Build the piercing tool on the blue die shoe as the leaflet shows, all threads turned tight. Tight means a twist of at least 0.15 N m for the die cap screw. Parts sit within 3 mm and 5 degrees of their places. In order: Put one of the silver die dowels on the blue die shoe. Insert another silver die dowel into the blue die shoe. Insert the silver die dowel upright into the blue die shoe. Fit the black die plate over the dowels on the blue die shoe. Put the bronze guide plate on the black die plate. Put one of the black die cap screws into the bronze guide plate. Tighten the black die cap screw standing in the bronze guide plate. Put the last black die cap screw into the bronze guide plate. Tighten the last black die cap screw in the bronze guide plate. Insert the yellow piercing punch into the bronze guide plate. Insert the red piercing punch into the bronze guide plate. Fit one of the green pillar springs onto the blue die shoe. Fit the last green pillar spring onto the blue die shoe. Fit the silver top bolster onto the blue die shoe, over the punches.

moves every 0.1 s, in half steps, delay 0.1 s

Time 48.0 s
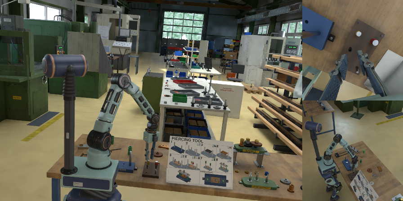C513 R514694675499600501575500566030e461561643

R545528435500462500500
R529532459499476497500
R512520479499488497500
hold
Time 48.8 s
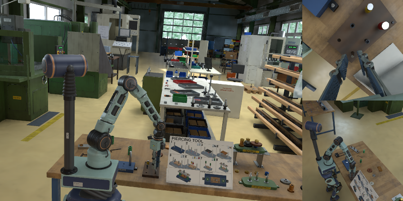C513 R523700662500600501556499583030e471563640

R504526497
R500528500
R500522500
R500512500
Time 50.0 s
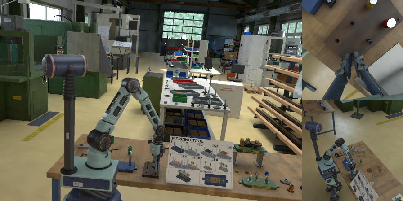C513 R524707662500600501557500582009e475566643

hold
hold
hold
R500484500
R498462499
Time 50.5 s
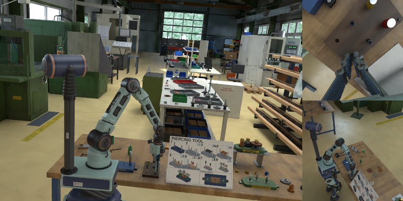C513 R524707662500600501557500582008e475566643

R489438495
R476422490
R453420482
R432430476
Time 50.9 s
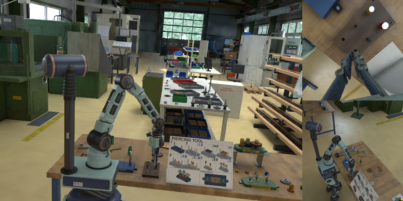C513 R520692660501600501557499582008e466560636

R415442474
R405452476
R398462486
R396470503
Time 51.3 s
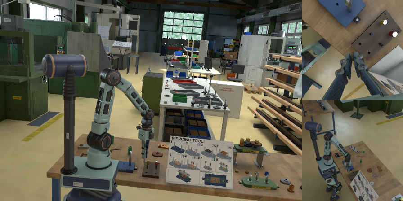C513 R501680655501600501557499582008e449552618

R402480532
R410490557
R423502576
R435512588
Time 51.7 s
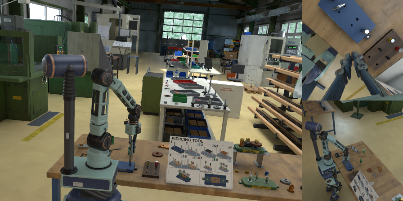C513 R480676662501600500557499582008e440551607

R447526596
R455542592
R471566564
R485586535
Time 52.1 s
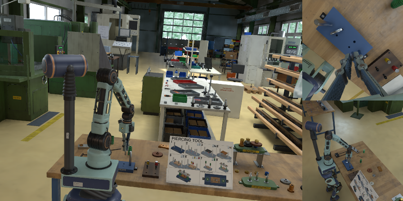C513 R469683681500600499557501582008e444552621

R495582515
R497564505
R498534499
hold
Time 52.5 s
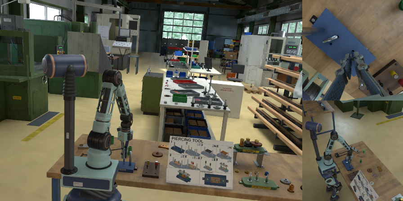C513 R468699684500600500557500582008e448556637

R500500500
hold
hold
R502502501
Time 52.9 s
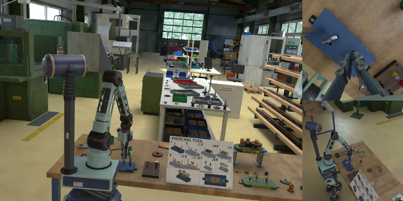C513 R468699684500600500557500582008e449557638

R504504502501500498500
R503508504
R500508500
R500508500
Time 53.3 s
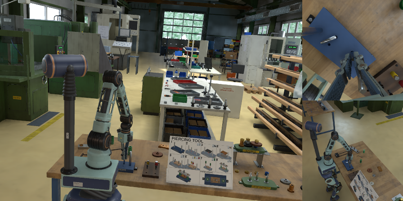C513 R469700684500600501557499582008e449557639

R500508500
R500510500
R500510500
R500510500
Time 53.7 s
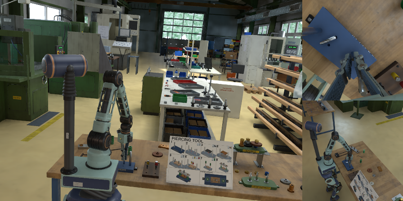C513 R468701684500600501557499582008e449558640

hold
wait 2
R500500500
hold
hold
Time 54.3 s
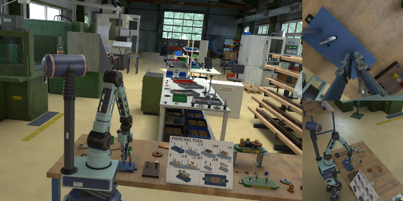C513 R468702684500600501557499582008e450558641

hold
R500500500500500500511
hold
hold
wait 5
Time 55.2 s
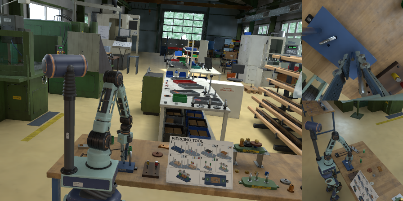C513 R468702684500600501557499582020e450558641

R500496500
R500488500
R502480501
R502474501
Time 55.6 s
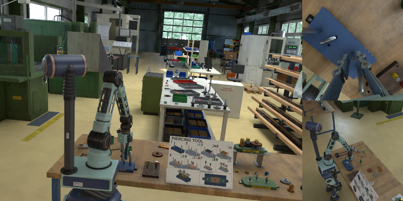C513 R468701684500600501557499582020e449557640

R502476501
hold
R500498500
R500500500500500500480
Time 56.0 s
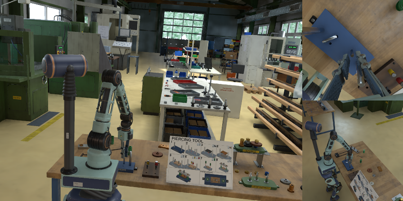C513 R469696684500600501557499582020e448556636

hold
hold
hold
hold
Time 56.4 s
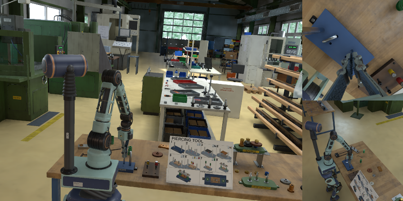C513 R469696684500600501557499582000e448556636

R500506500
R500512500
R498514499
R498514499
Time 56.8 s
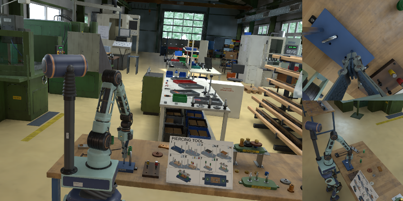C513 R469697684500600501557499582000e448556637

R499516497
R499522497
R499524497
R499524497
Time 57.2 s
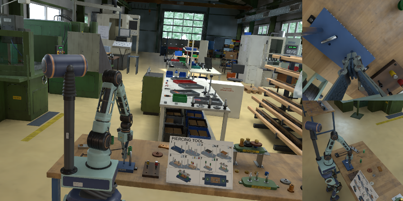C513 R469699684501600501557499582000e449557638

R499526497
R499526497
R499528497
hold
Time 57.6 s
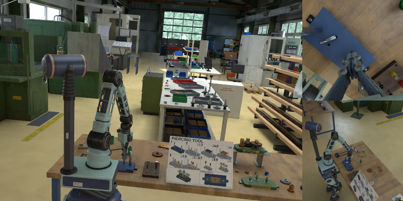C513 R469700684501600501557498582000e449557639

hold
R497520496
R497514496
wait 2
R495514496
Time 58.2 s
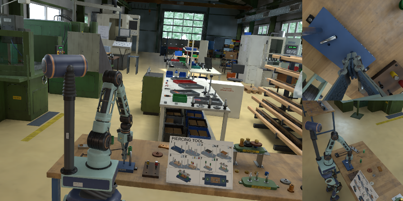C513 R469700684501600502557498582000e449557639

hold
hold
hold
R495496496494506504500
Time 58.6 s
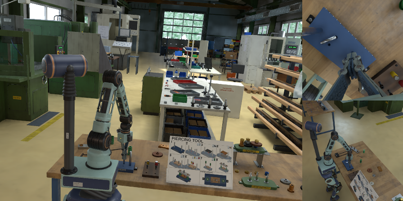C513 R468700684501600502557498582000e449557639

R491480496488516506510
R486476502480534510508
R478484505470550512511
R474496507462556510500
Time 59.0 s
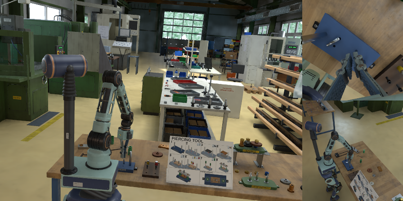C513 R466696684494599490571511570006e448557639

R474500507458558509509
R475500506456556503500
R476502504453556500505
R476504504451554496500
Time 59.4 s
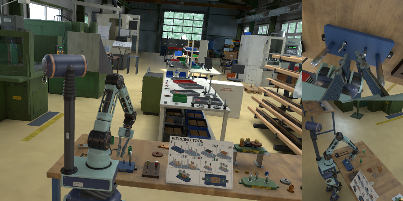C513 R460696685480591465591530527018e450565655

R478506505452550494504
R478508505450548489500
R479510503447546485500
R479514503447542485500
